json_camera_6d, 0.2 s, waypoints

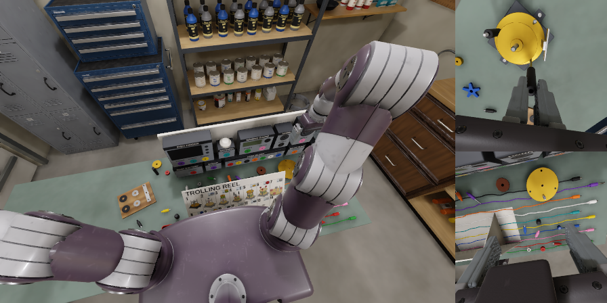R 305 -53 680, 0 54 84, 98 -18 12, 94. L -668 309 628, -1 55 84, -67 -62 40, 14. Base. Camera 896, 0 -54 -84
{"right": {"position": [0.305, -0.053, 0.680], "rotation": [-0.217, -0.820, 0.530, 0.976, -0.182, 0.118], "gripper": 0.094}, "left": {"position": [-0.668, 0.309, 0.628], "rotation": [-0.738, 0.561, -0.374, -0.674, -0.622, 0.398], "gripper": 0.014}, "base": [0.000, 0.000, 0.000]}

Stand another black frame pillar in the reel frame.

{"right": {"position": [0.305, -0.053, 0.680], "rotation": [-0.217, -0.820, 0.530, 0.976, -0.182, 0.119], "gripper": 0.094}, "left": {"position": [-0.668, 0.317, 0.642], "rotation": [-0.740, 0.559, -0.374, -0.673, -0.623, 0.399], "gripper": 0.000}, "base": [0.000, 0.000, 0.000]}
